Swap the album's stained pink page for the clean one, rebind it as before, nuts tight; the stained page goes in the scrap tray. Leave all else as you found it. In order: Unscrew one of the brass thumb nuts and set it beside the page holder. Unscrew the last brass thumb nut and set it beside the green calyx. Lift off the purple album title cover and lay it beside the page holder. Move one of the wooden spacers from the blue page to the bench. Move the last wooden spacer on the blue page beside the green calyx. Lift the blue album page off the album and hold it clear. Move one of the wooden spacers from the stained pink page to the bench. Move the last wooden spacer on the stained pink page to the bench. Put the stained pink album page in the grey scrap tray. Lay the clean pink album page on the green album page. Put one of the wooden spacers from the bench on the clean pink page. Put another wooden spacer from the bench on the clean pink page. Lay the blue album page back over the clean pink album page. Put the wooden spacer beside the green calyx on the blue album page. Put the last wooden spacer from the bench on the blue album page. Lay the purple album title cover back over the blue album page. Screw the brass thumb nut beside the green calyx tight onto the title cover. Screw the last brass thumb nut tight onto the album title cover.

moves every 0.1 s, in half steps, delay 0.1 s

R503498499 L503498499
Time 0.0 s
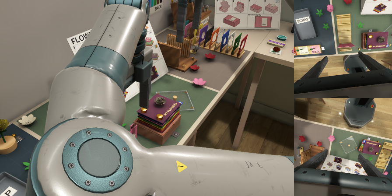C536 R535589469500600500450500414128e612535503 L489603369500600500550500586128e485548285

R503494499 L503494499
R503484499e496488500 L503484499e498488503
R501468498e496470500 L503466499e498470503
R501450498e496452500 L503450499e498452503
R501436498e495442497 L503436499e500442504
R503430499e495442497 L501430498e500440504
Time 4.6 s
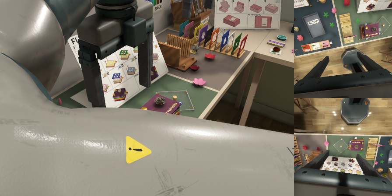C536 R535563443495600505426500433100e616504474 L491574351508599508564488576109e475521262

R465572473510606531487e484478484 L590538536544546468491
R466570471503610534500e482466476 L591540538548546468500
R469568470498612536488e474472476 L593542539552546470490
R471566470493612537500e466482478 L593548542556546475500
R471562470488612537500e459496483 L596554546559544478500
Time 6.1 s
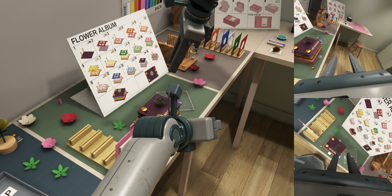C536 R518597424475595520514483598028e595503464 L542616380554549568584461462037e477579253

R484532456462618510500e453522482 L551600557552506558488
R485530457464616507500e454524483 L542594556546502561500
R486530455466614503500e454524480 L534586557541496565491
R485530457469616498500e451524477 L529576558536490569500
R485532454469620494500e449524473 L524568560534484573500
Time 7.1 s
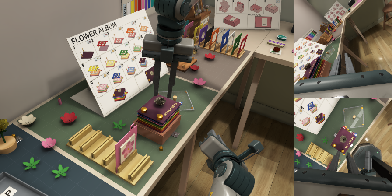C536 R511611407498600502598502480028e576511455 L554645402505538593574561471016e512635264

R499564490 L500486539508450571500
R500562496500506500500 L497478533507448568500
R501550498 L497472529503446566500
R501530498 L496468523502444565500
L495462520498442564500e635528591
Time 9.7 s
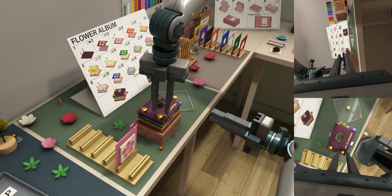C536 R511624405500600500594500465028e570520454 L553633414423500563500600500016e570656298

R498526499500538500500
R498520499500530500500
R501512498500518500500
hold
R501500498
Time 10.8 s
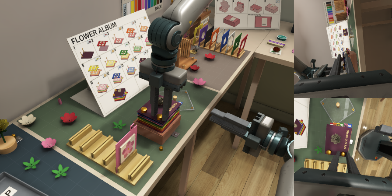C536 R510630405500600500583500444028e568522453 L553633414423500563500600500016e570656298

R501512498e497504498
R501512498
R501512498
R501498498
hold
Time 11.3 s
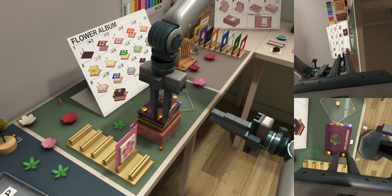C536 R510632405500600500583500444028e568523452 L553633414423500563500600500016e570656298

hold
hold
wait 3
R502496497
R502492497
hold
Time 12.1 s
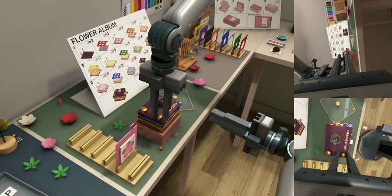C536 R510631405500600500583500444028e568523452 L553633414423500563500600500016e570656298

R501494498500500500483
hold
hold
hold
hold
hold
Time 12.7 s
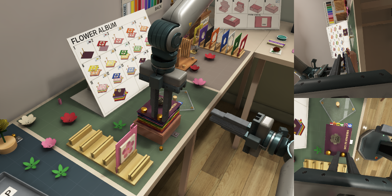C536 R510631405500600500583500444019e568522452 L553633414423500563500600500016e570656298

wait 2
R501498498502496501500
R501498498502492501500
R501498498500482500500
R501498498500470500500
R501498498500454500500
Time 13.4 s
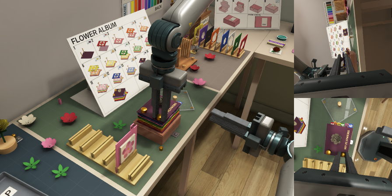C536 R510631405500600500587500451019e568523453 L553633414423500563500600500016e570656298

R501498498499436502500
R501498498499410502500
R501498498499384502500
R501498498499364502500
R502498497499356502500e505522512
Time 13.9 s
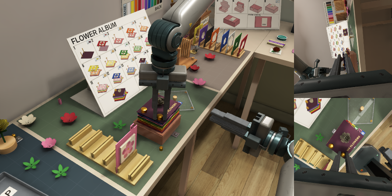C536 R510631405500600500599500513019e569527455 L553633414423500563500600500016e570656298

R500498496499354502500
R502498497499352502500
R502498497499352502500
R502498497497352501500
R502498497498352499500e504522509
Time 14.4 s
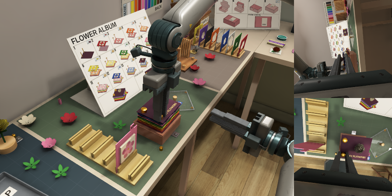C536 R510631405500600500549500587019e569530456 L553634414423500563500600500016e570656298

R500498496498352499500
R500498496498352499500
R499498497498354499500e501518505
R501498498497354501500
R501500498497354501500
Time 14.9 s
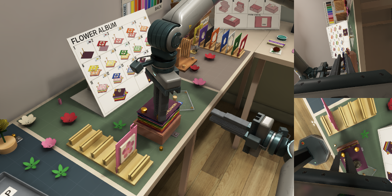C536 R510630405501600500441501581019e570534458 L553633414423500563500600500016e570656298

R501500498500352500500e499514502
R501500498500352500500
R501498498498352499500
R501498498498352499500
R501498498500352500500e501512503
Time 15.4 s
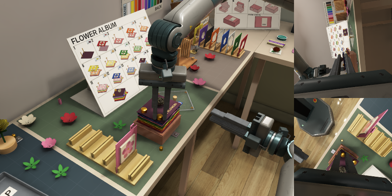C536 R510630405500600500400500501019e570536459 L553634414423500563500600500016e570656298

R502498497500352500500
R501498498500354500500
R501498498501354498500
R501498498501352498500e497508498
R501498498500352500500
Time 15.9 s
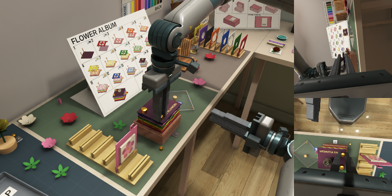C536 R510630405500600500447500415019e571539459 L553633414423500563500600500016e570656298

R501498498500352500500
R501498498500356500500
R501498498502376501500
R501498498502402501500e500500500
R501498498502438501500
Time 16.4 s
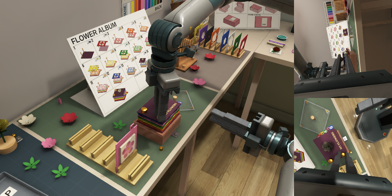C536 R510630405500600500541500409019e571541460 L553633414423500563500600500016e570656298

hold
hold
hold
hold
R501498498500500500510
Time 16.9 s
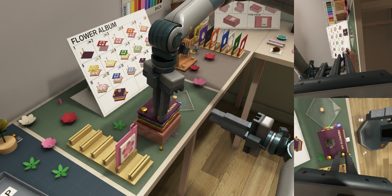C536 R510630405500600500558500419019e571540460 L553633414423500563500600500016e570656298

R501498498500500500507
R501498498500504500500
R501498498500522500500
R501498498502546501500
R501498498502582501500
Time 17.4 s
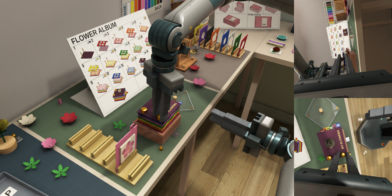C536 R510630405500600500550500414026e571540460 L553633414423500563500600500016e570656298

R502498497500610500500
R500498496500628500500e496494495
R501498498500636500500
R501498498501638498500
R501498498501640498500e496492495
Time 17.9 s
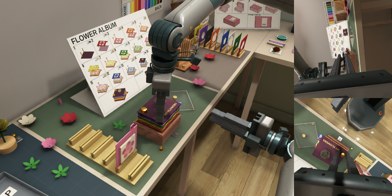C536 R510630405500600500468500405026e571539459 L553633414423500563500600500016e570656298

R501498498500640500500
R501498498500640500500
R501498498500640500500e498492496
R501498498500640500500
R501498498500640500500
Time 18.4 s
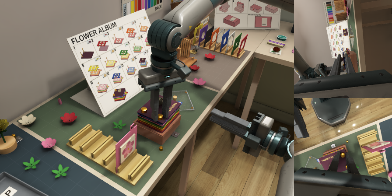C536 R510630405501600500407501464026e570538459 L553634414423500563500600500016e570656298

R502498497500640500500
R502498497500640500500e499490497
R501498498500640500500
R501498498500640500500
R501498498500640500500e495486493
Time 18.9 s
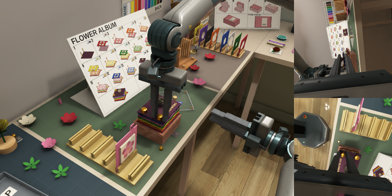C536 R510630405501600499425501566026e570535458 L553633414423500563500600500016e570656298

R501498498500640500500
R501498498501640498500
R502498497501640498500
R500498496501640498500e494482490
R499498497502638501500
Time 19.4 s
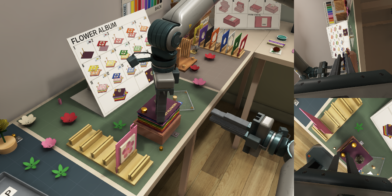C536 R510630405501600499503501600026e570533458 L553633414423500563500600500016e570656298

R501498498502638501500
R501498498500640500500
R503498499500640500500
R501498498500640500500e494482490
R499498497500640500500
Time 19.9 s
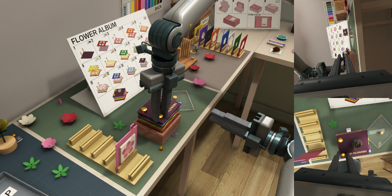C536 R510631405500600499584501553026e570529456 L553633414423500563500600500016e570656298

R501498498501640498500
R501498498501636498500
R501498498501618498500e491480483
R501498498500594500500
R501498498500558500500
